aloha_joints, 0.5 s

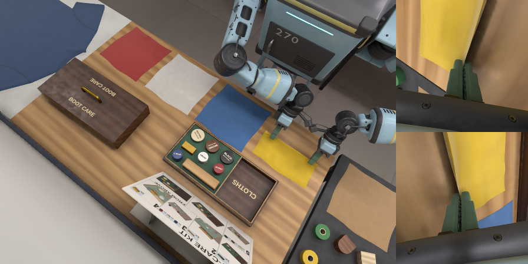R joints 93 -10 -111 99 -138 89 29, 361 116 23, 53 1 -85, 85 0 53, 2. L joints 79 73 -102 137 19 -65 -6, 369 299 23, 53 1 -85, -85 1 -53, 2. Torso joints 466. Base. Camera 926 45 969, -37 -19 -91, -56 82 6
[1.381, 1.270, -1.775, 2.397, 0.337, -1.133, -0.097, 0.02, 1.625, -0.179, -1.941, 1.732, -2.403, 1.558, 0.506, 0.02, 0.466, 0.000, 0.000, 0.000]

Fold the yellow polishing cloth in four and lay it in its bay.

[1.381, 1.268, -1.775, 2.397, 0.337, -1.134, -0.096, 0.17, 1.625, -0.178, -1.941, 1.731, -2.403, 1.557, 0.505, 0.17, 0.466, 0.000, 0.000, 0.000]
